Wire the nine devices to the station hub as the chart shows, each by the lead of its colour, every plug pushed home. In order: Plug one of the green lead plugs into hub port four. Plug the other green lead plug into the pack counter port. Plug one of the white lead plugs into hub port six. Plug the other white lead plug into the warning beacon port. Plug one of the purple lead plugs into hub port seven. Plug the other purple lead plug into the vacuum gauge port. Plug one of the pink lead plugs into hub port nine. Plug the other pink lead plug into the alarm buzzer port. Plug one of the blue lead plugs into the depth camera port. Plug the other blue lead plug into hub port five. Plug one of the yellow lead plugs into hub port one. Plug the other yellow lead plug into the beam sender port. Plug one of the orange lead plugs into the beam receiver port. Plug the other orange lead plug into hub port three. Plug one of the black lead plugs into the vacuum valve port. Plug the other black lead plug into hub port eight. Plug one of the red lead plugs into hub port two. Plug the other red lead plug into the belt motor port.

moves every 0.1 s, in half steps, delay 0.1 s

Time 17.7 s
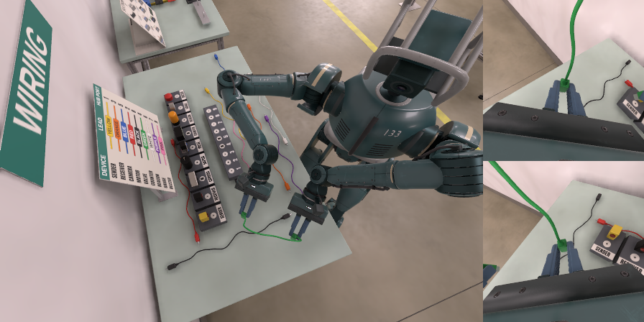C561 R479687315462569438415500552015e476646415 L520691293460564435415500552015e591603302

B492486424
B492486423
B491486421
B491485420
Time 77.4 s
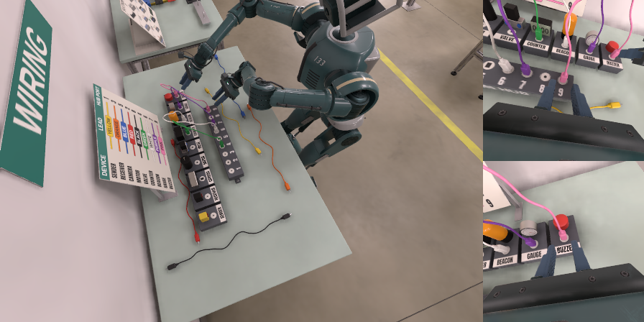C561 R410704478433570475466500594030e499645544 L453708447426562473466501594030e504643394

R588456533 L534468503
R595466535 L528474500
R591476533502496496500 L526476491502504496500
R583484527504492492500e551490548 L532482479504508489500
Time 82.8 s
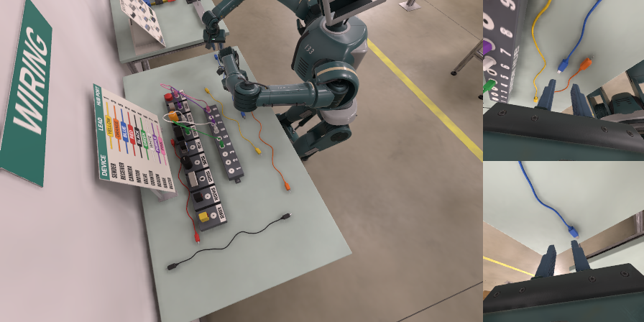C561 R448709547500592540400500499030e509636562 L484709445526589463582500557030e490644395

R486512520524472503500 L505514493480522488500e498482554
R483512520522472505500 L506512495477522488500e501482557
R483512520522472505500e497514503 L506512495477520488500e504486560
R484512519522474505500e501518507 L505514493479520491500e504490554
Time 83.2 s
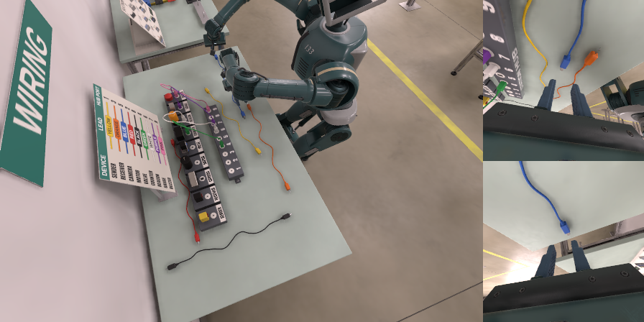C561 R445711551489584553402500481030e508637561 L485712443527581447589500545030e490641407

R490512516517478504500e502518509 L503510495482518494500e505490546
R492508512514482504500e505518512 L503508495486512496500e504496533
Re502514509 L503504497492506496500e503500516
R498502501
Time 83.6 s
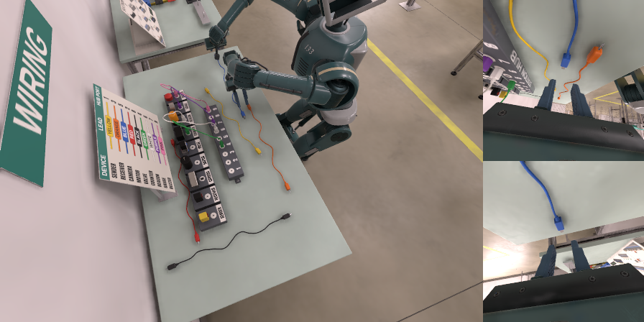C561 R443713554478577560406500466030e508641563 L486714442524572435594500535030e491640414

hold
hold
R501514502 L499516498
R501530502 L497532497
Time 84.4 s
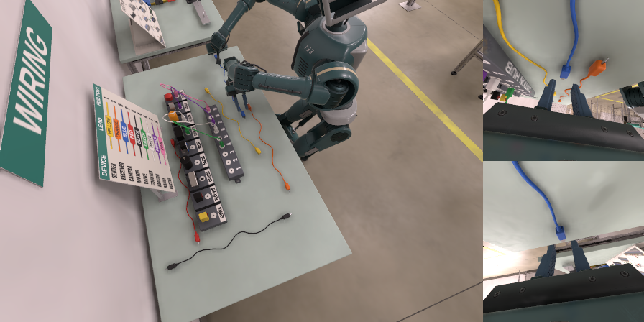C561 R443723555479577561406500466030e507646562 L485724441524572434594500534030e490647416

R500522500 L500522500
R500516500 L500516500
hold
hold
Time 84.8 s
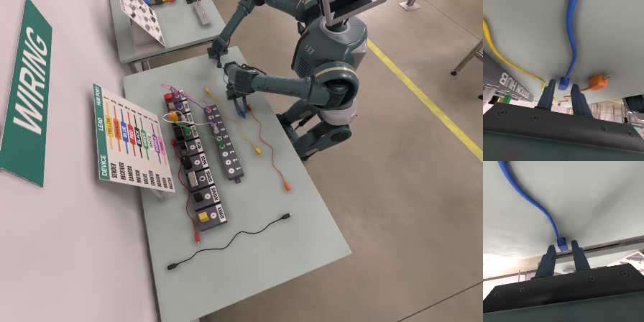C561 R443727555479577561406500466030e506648562 L485728441524572434594500534030e490649416

R500500500500498500470 L500500500501500502470
hold
hold
hold
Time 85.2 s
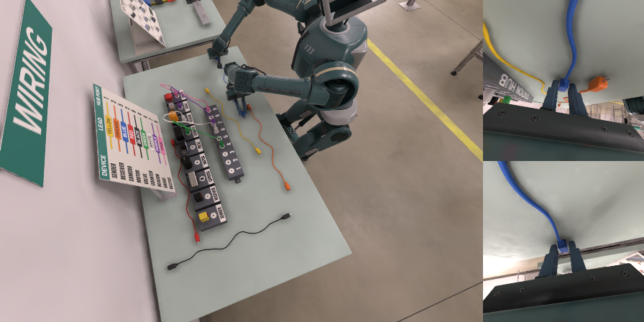C561 R443727555478577561406500466016e506648562 L485728441523572435594500534016e490649416

hold
hold
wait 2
R502480499498502501500 L498480501502500499500
R503460495497506500500 L497460503503498500500
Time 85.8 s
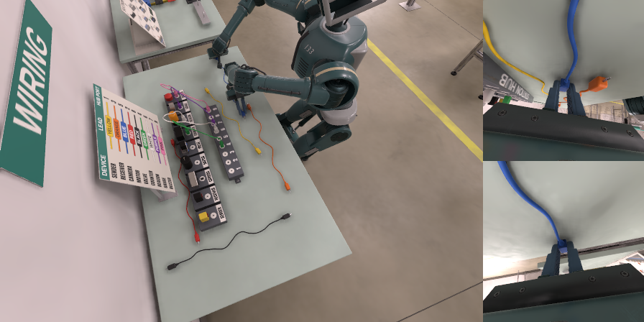C561 R443726554478577560406500466015e507647562 L484726441524572435594500534015e490648416

R506452485492512496500 L491452505508492504500
R508454475485518494500 L485454507512488505500
R511464467481524496500 L479462510519486507500
R513472463478528495500 L476470512521484509500
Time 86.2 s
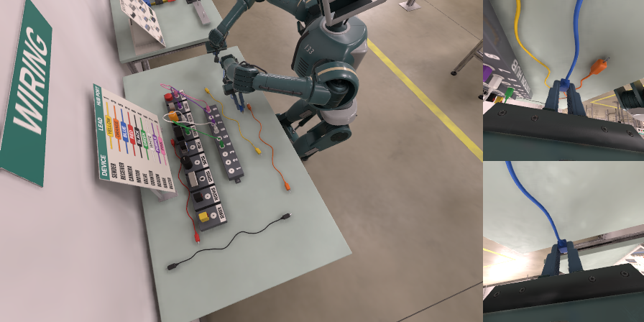C561 R445716549487583554402499478015e507643562 L482717443525579444591500541015e490641410

R515476461478530495500 L475472513521482509500
R515478461476530497500 L475474513520482512500
R515478461476530499500 L476474512522482513500
R515476461476530499500 L476474512522482513500
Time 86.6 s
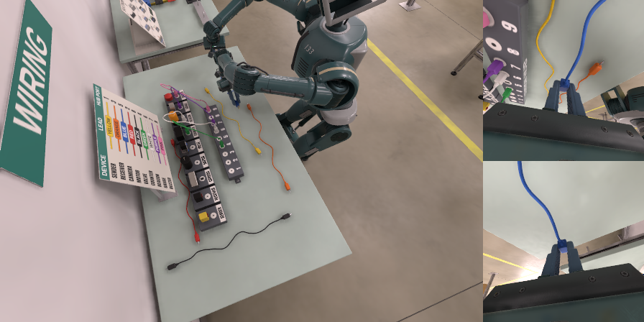C561 R448711541500592540400499501015e507642562 L476711446524589461585500553015e491637403

R515478461477530501500 L476476512519482513500
R515478461476530502500 L478476514519482513500
R515478461477528504500 L476476512519482513500e508478472
R514478464477528507500 L478476511519482516500
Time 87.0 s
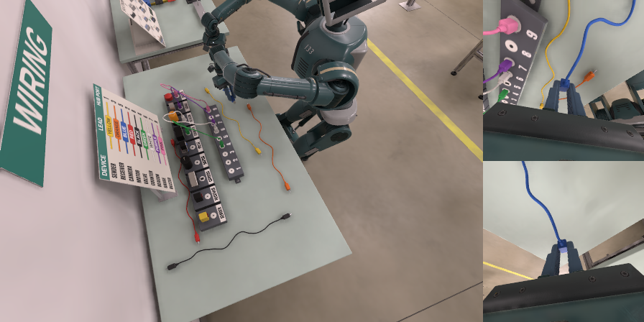C561 R452706532505597522403500523015e508642564 L471706449519596478576500565015e492633396

R511482470477530507500 L482478510517482517500
R509484474477530507500e518498521 L484482509517482517500
R508488478478530508500e519498523 L485486507517482517500
R507490481478530511500e523502527 L490488506517482517500
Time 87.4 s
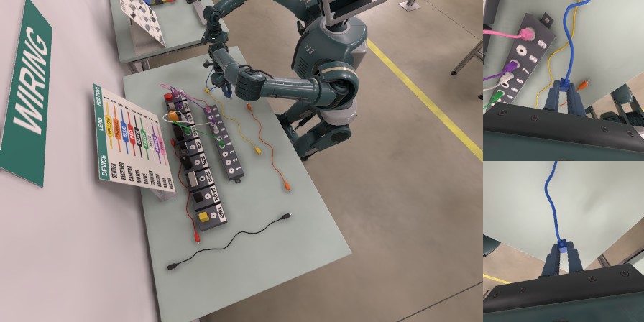C561 R454702526502600504410500544015e512641568 L467702450509599492567500574015e494630389

R507490484478530514500e530500532 L490486506515482518500
R507490484479528512500e527506529 L490488506515482518500
R509490482480528514500e530504529 L490488506514482520500
R509490482482528515500 L490488503514482520500
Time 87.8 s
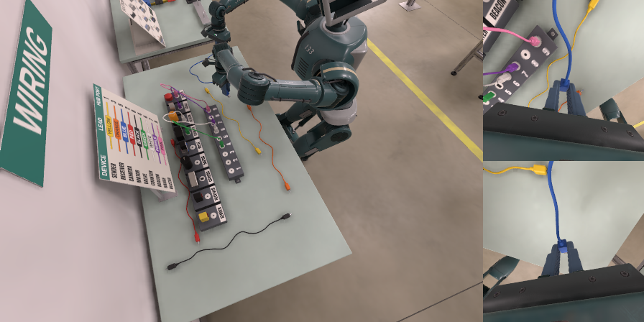C561 R455700522491599489422500563015e518642575 L465699452495600504556500583015e497627383

R507490484482530515500 L491490505514484520500
R506490482482530515500 L490490506512484521500
R507490484483528517500 L490490506510482521500
R507490484484528519500 L491488505510482521500
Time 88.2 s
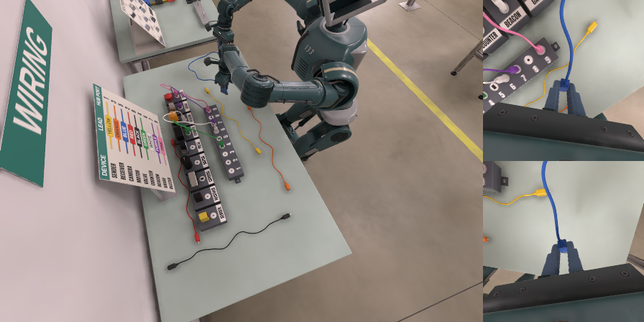C561 R457698519475595480438500579015e525643580 L463697453478597511544500590015e499624379

R509490482486528520500 L491488505510482521500
R509490482488530520500 L491488505510482521500
R509490482490530522500 L490488506508482522500
R506490482490528522500 L490490506507482523500e506478510
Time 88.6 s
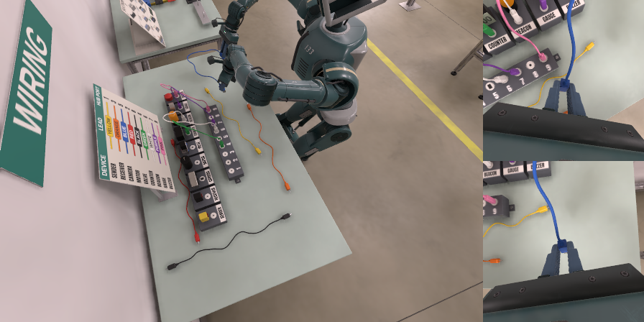C561 R458696515456587480458499591015e530644584 L461694454461591513531500595015e501621378

R507490481490528522500 L491490508507482523500
R509490482492530522500 L491488508507482523500
R509492482494530524500 L490488506505482525500
R506492482495530522500 L490490506504482523500
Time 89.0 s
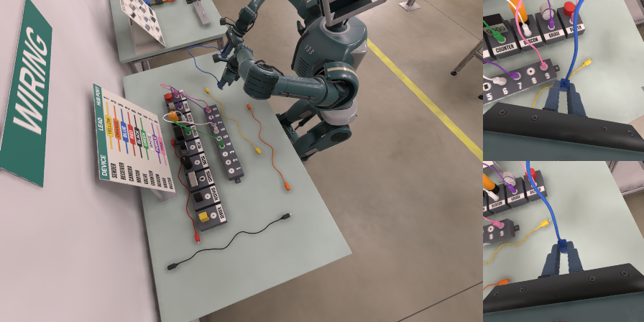C561 R460693511435575488481499598015e530645584 L458691456442581510517500599015e501617382

R506492482495530522500 L490490506504482523500
R507492484497528521500 L491490505504484523500
R506492485498524520500 L494492505503486519500
R504492489500518516500e469498476 L495494504500490513500
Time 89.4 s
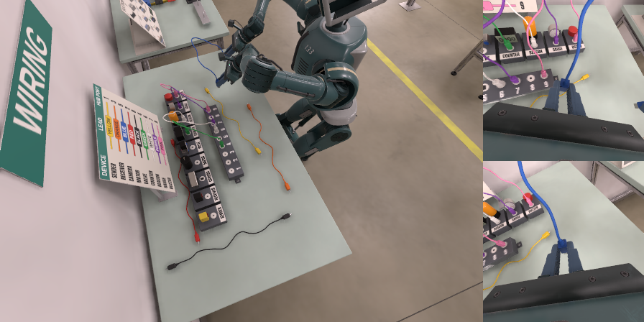C561 R461692507423564500501500600015e523647579 L456689457429571504505500600015e500617388

L497498503501494507500
R500498497500502503500 L498500501500498503500
L500500500
hold
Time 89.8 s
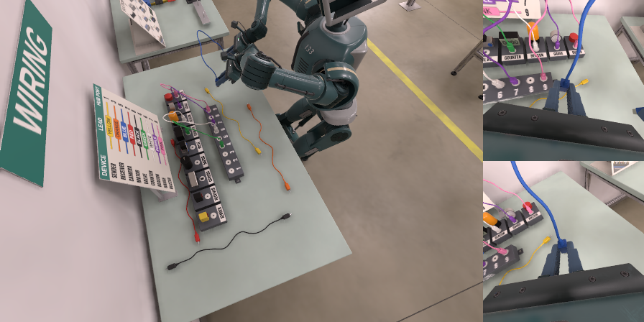C561 R461691507422562502503500600015e521647577 L456689457428569503504500600015e500617390

hold
hold
hold
hold
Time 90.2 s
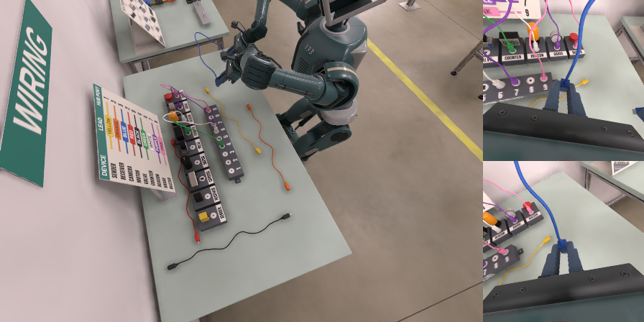C561 R461691507422562502503500600015e521647577 L456689457428569503504500600015e500617390

hold
B500502502
B499505506
R500500500 B498511512
B496516519
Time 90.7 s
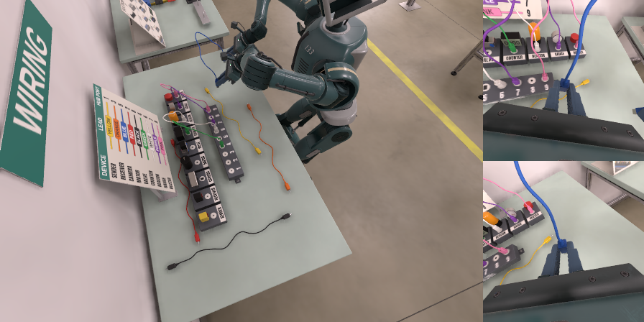C561 R461691504422562501502500600015e519647574 L456689454428569502502500600015e501617386

B495522525
B494526529
B493529533
B492532537
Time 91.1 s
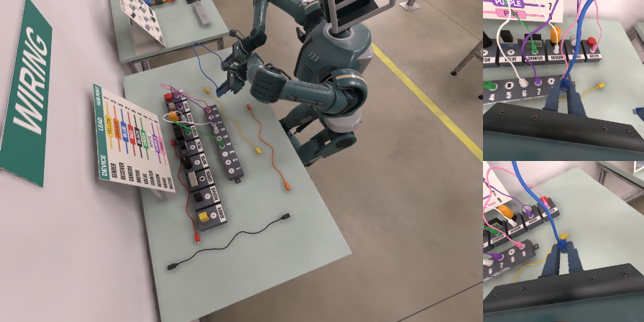C561 R460691484422563495494500600015e512647558 L459689434428569496494500600015e510617368

B492534540
B492535541
B492535541
B492535540
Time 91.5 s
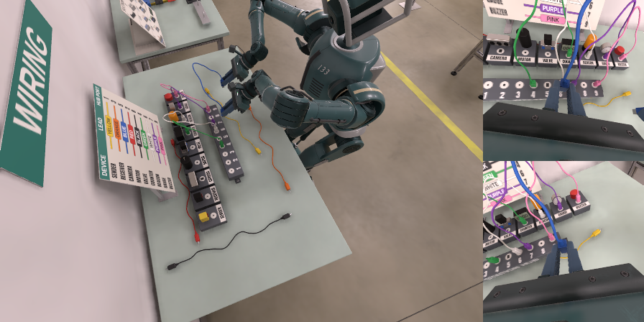C561 R462691454423563486482500598015e504647533 L467689404429569487482500598015e526617345

B492533538
B492530535
B493527531
B495523526
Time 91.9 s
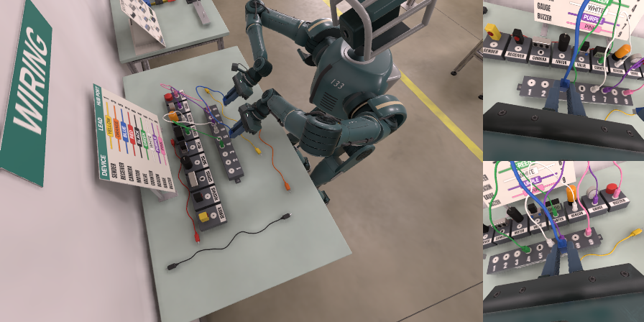C561 R466691427425562477471500596015e500647511 L477689378431569479471500596015e542617326

B497518521
B498512515
B498507509
hold
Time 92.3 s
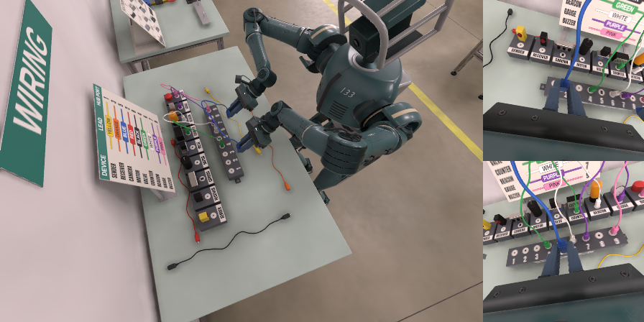C561 R470691413427562473465500594015e498647501 L483689365432569476466500594015e550617318

hold
hold
hold
hold
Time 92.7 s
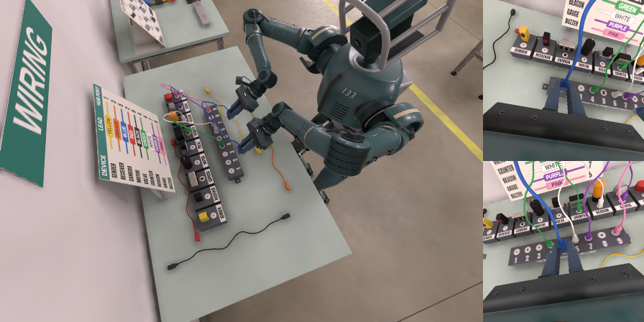C561 R470691413427562473465500594015e498647501 L484689365432569475466500594015e550617319

R495500497 L479500491
R489502493498500501500 L457500484
R485504489500500503500 L436500473
R481504487500500503500 L423500468e488516502
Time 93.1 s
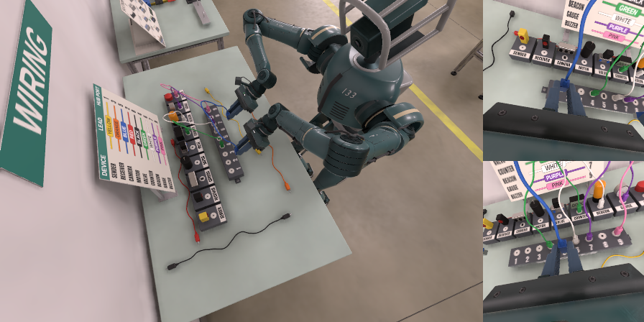C561 R469691412426562472465500594015e498647500 L478689362432569475466500594015e548619318

R480506486500500503500 L418506465e485518507
R478512487498500504500 L416512466
R476520487 L418526468500500503500
R473526484 L421538472
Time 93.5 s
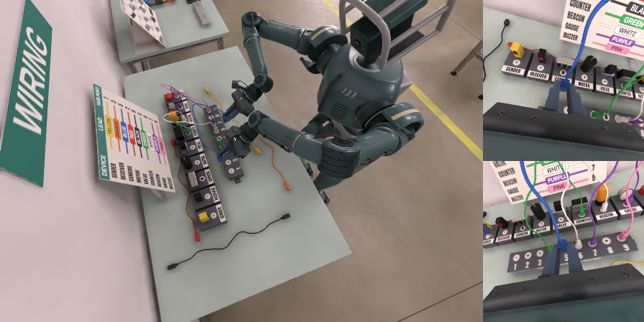C561 R463694409425560472465500594015e496649497 L457692354432569475465500594015e544625320

R470534483 L430550476
R470542486 L439556478
R474540488e493514485 L455552483e476544521
R479532491 L467542489e483530520
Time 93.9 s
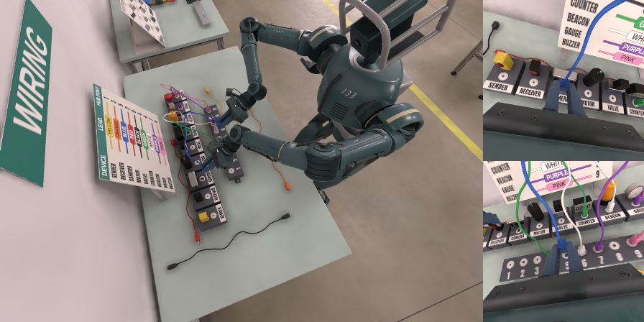C561 R457702406425560472465500594015e494653493 L445702349432569475465500594015e538636324

R489516496 L483522496e491518511
L494508500
hold
R500500500
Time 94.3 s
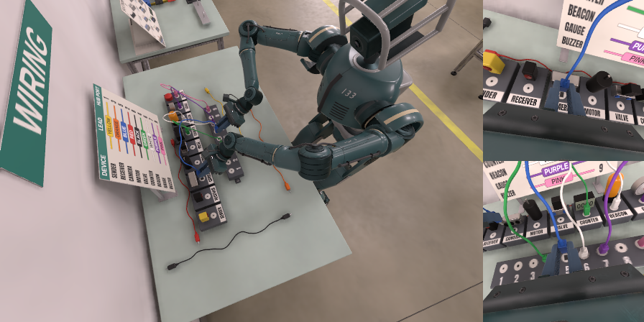C561 R455705405425560472465500594015e494654492 L442706348432568475465500594015e537638325

hold
hold
L501500502
hold
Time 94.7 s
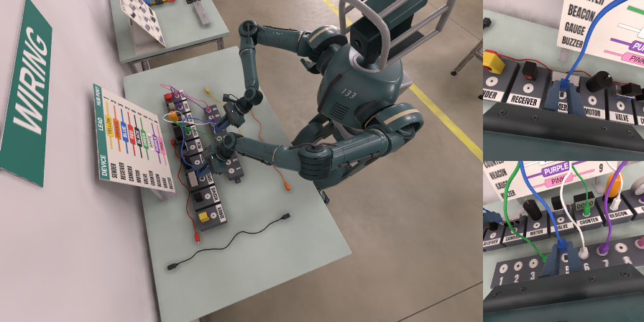C561 R455705405425560472465500594015e494654492 L442706348432569475465500594015e537638325

hold
hold
hold
hold
R502510499 L498510504499500498500
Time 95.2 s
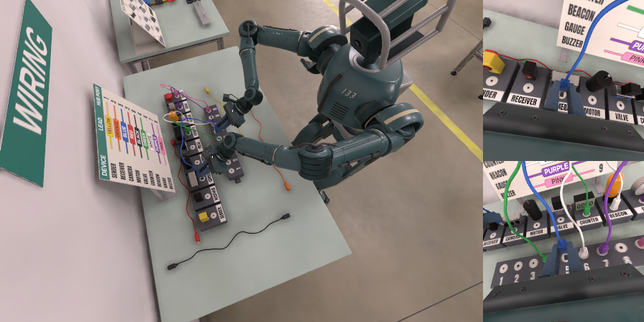C561 R455705405425560472465500594015e494654492 L442706348432568475465500594015e537638325

R502522496502502499500 L498522507
R502530496 L498530507
R503532495502502499500 L498532504500500497500
R503526495 L498528504
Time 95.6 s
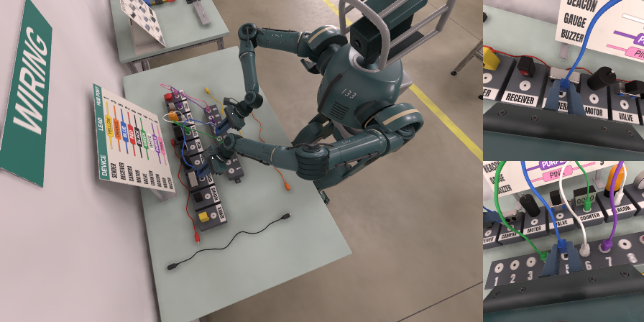C561 R456710404425561474466499594015e493657490 L441712349433569475465501594015e535642327

R502522499502500499500 L500522503
R500516500 L501516502
R500516500 L500516500
R500518500 L500516500
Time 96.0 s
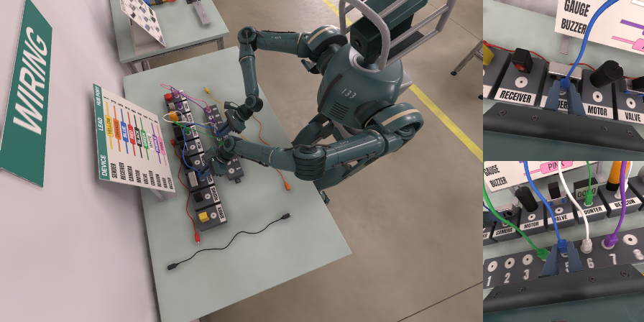C561 R456715404425561474467499594015e493659489 L441717350433570475465501594015e535645328

R500518500e499504496 L500518500
R500524500e499506496 L500524500
R500526500e499506496 L500528500
R500530500e499510493 L500530500
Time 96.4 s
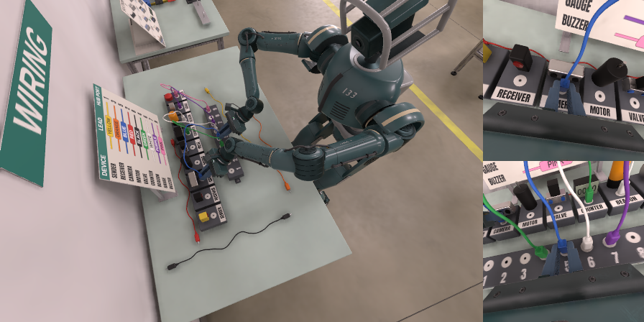C561 R456716404424559474467498594015e493660488 L442718350432568474465501594015e534646328

R500532500 L500532500
hold
hold
R499514498 L498514501
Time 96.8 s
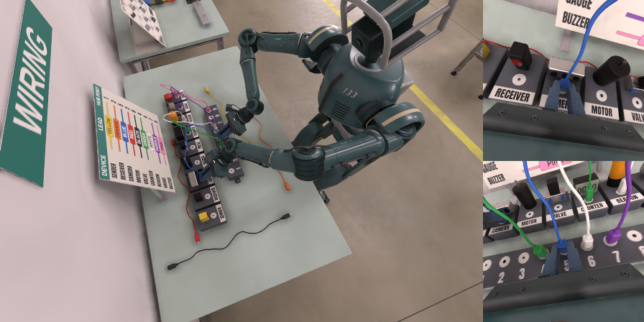C561 R456717404423559474467498594015e493661488 L442719350432568474465501594015e534647329

R499506498 L498504501
R499502498 L500502500
R500502500500500497515 L500500500502500499515
hold
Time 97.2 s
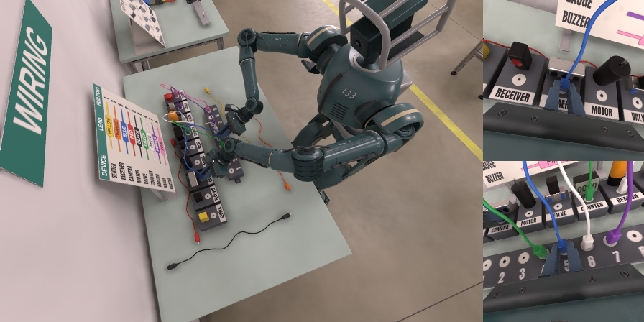C561 R456717404425561474467498594016e493660488 L442719350433569474465501594020e534647328

R499500498
hold
R503496500 L500496500
R516486507 L514484504
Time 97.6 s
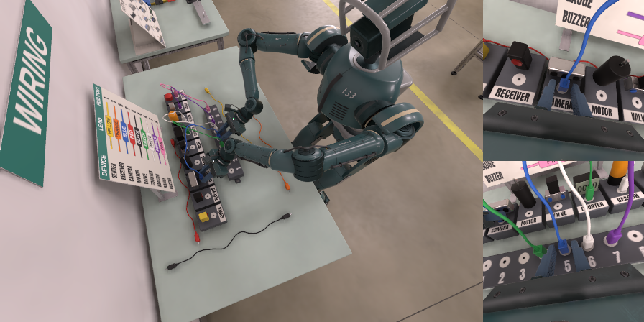C561 R456717403425561474467499594030e493660488 L441719350433569475465501594030e534647328

R532474513 L530468511e509460489
R545462517 L547450518e516446484
R552456521 L559440523
R549456521 L568438524
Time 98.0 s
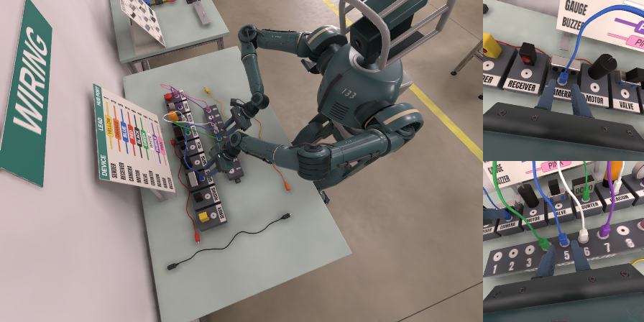C561 R467708408425561474467499594030e494657492 L453707354432569475465501594030e538636324

R541460518e504478515 L572442526
R530468514 L577452529
R522474510 L581460528e525454489
R519478507500500497500 L584468526500500497500e525456489
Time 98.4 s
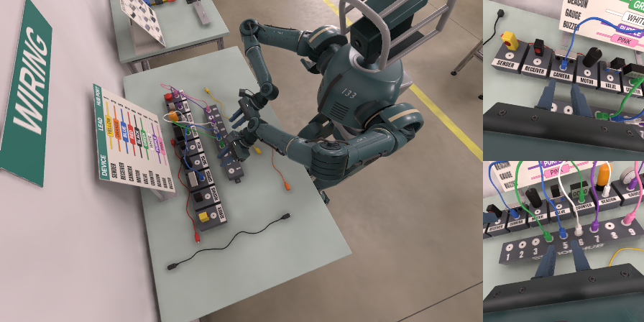C561 R472702410425561474467499594030e495653495 L468698359432569475465501594030e544625320

R518482506502496496500 L585474520502502496500e527464485
R521486506504492492500 L583482506502508493500e535472470
R524486506506488485500 L579490491502512487500e546478456
R528488505509484479500 L575498474504516483500e557486441
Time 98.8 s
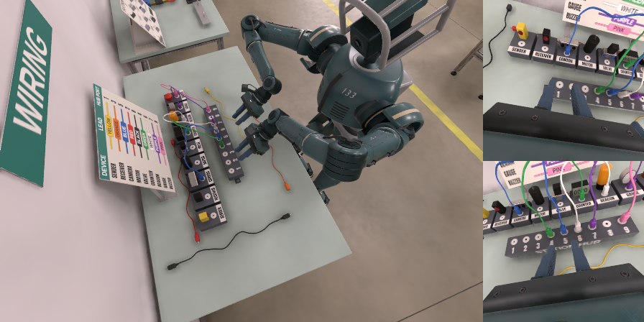C561 R478698412433568471460499592030e497650498 L488693360436574480472501596030e552619314

R528492505512480477500 L571502463504520481500e568494432
R531492505513478476500 L572504458505522478500e577496433
R529492507513478476500 L572506458503522479500e580500437
R529492507513478478500 L567504459502520480500e580504443
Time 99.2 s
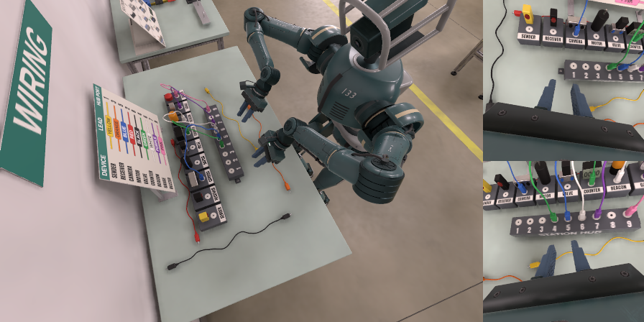C561 R484697413449580469447499585030e500645503 L502694353444582492486501599030e568618299

R528492505513480478500 L566504460502520480500e576508454
R524494503511484483500 L554504468501516483500e564508464
R518496503508488488500 L540504476501512489500e547506478
R510498502505492493500 L522502489499508493500e523504491
